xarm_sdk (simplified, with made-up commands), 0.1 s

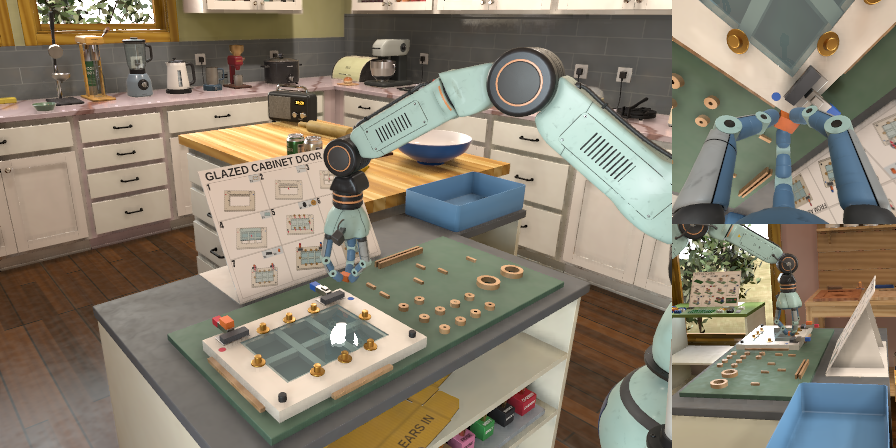R 547 203 85, 0 0 -100, 99 14 0, 16, tips 0 -15 146, 15 7 146, -15 7 146. Base. Camera -241 878 586, 72 -59 -35, -63 -77 0
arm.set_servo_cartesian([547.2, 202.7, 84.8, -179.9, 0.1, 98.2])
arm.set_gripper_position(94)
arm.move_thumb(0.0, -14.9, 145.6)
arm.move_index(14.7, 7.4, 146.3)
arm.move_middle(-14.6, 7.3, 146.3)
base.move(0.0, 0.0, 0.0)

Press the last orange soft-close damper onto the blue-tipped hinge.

arm.set_servo_cartesian([563.6, 233.6, 80.8, -180.4, -0.1, 91.7])
arm.set_gripper_position(5)
arm.move_thumb(0.0, -11.5, 143.6)
arm.move_index(8.7, 4.7, 143.8)
arm.move_middle(-8.4, 4.6, 143.8)
base.move(0.0, -0.1, 0.0)
